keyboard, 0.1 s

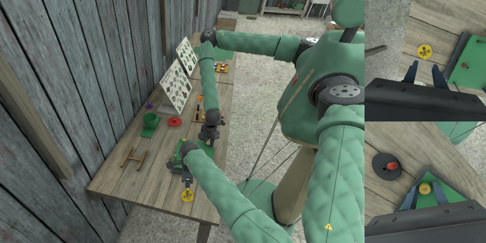R 175 882 814, 0 100 0, 63 0 -78, 38. L 40 803 499, 0 100 1, 15 -1 99, 36. Base. Camera 944, 1 66 75, 100 -2 0

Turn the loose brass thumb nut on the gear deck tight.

R> a1 s1 q6 x38
